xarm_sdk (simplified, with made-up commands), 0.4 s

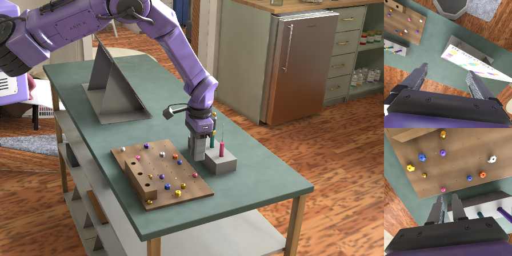R 526 -408 80, 0 0 -100, 34 94 0, 22. L 561 43 403, 0 0 -100, 0 100 0, 94. Base. Camera -214 -1242 721, 58 68 -45, 77 -64 4
right.set_servo_cartesian([526.1, -408.2, 80.5, 180.0, -0.1, 160.3])
right.set_gripper_position(200)
left.set_servo_cartesian([561.3, 42.7, 402.7, 179.8, 0.2, 179.7])
left.set_gripper_position(850)
base.move(0.0, 0.0, 0.0)

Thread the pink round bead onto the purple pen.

right.set_servo_cartesian([518.5, -419.7, 52.2, 180.2, 0.0, 160.3])
left.set_servo_cartesian([561.9, 43.0, 402.0, 179.7, 0.1, 179.7])
base.move(0.1, 0.3, 0.0)
